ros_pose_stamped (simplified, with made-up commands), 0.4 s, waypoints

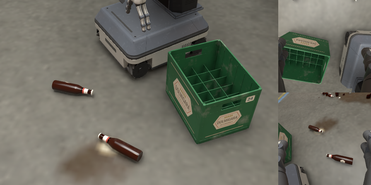R 531 -18 569, 29 83 -47, 88 -43 -21, 126, tips 0 -75 146, 12 74 147, -12 74 147. L 358 446 591, 0 0 -100, 0 -100 0, 126, tips 0 75 145, 12 -74 147, -12 -74 147. Camera 987 1528 1436, -35 -60 -72, -86 52 -1
right_pose: {position: {x: 0.5313, y: -0.0181, z: 0.5692}, orientation: {x: -0.755, y: -0.408, z: -0.380, w: 0.345}}
right_gripper: {position: 0.1261}
right_thumb: {thumb_x: 0.0000, thumb_y: -0.0749, thumb_z: 0.1456}
right_index: {index_x: 0.0115, index_y: 0.0736, index_z: 0.1468}
right_middle: {middle_x: -0.0115, middle_y: 0.0736, middle_z: 0.1468}
left_pose: {position: {x: 0.3578, y: 0.4461, z: 0.5906}, orientation: {x: 1.000, y: 0.000, z: -0.001, w: 0.000}}
left_gripper: {position: 0.1261}
left_thumb: {thumb_x: 0.0000, thumb_y: 0.0751, thumb_z: 0.1454}
left_index: {index_x: 0.0115, index_y: -0.0741, index_z: 0.1465}
left_middle: {middle_x: -0.0115, middle_y: -0.0741, middle_z: 0.1465}

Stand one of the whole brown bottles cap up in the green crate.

right_pose: {position: {x: 0.5309, y: -0.0183, z: 0.4638}, orientation: {x: -0.755, y: -0.408, z: -0.380, w: 0.345}}
left_pose: {position: {x: 0.3580, y: 0.4464, z: 0.4854}, orientation: {x: 1.000, y: 0.000, z: -0.001, w: 0.000}}
